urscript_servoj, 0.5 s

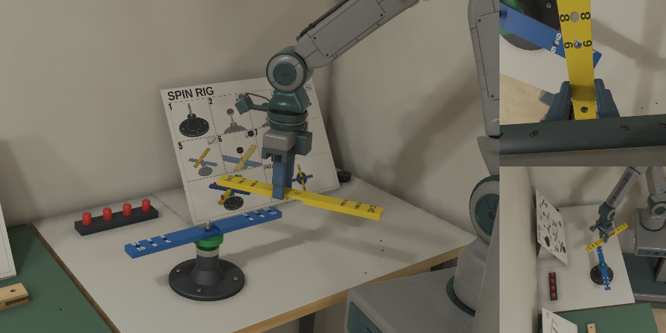R joints -8 14 34 121 -12 48 5, 376 244 164, 0 -1 -100, 69 -72 1, 29. Torso joints 484. Camera -607 749 641, 85 -38 -37, -39 -92 5
servoj([-0.1425, 0.2527, 0.5888, 2.1044, -0.2011, 0.8389, 0.0879])
rq_move(187)
set_torso([0.484])

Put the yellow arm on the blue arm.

servoj([-0.3742, 0.3914, 0.5113, 1.8832, -0.2462, 0.9275, 0.5967])
rq_move(255)
